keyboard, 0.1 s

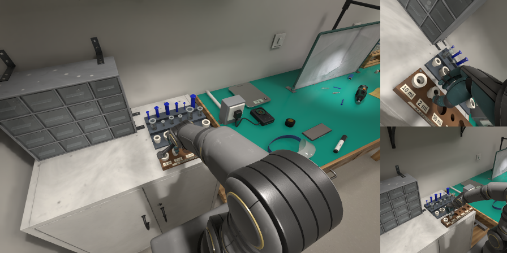R -58 545 413, 7 100 3, -40 0 92, 26, tips 13 20 105, 20 58 106, 6 58 105. Base. Head -24 46. Camera 603, 0 72 70, 100 0 0

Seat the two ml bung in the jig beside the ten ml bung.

> r2 j1 x9 thumb 0 2 0 index 0 -2 0 middle 0 -2 0
